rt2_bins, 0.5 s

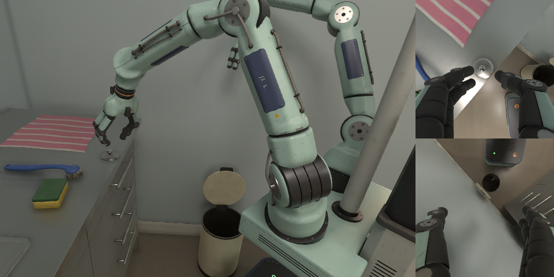R 599 -231 1206, 0 0 -100, 0 100 0, 152, tips 0 -92 177, 15 90 178, -15 90 178. L 653 393 995, 32 8 -94, -4 -99 -10, 42, tips 0 33 176, 15 -32 178, -15 -31 178. Camera -139 784 1442, 60 -66 -46, -71 -70 9

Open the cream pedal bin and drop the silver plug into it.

0 128 128 128 128 128 128 0 128 128 128 128 128 128 128 128 128 133 132 124 130 127 127 184 128 128 128 128 128 128 128 128 128
